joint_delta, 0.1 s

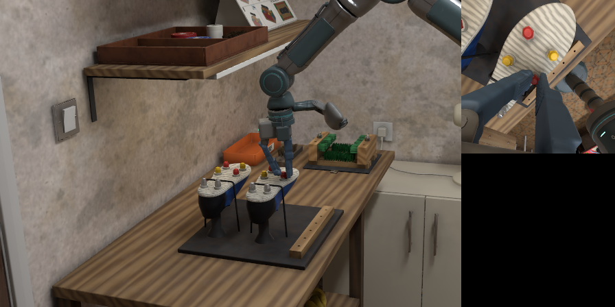R joints 13 47 89 -2 48 -110, 615 -148 991, -6 -1 -100, -99 -14 6, 12. Torso joints 303. Camera 476 1542 1557, 16 -94 -29, -99 -15 -5

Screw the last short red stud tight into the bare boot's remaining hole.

R504504496525504774498
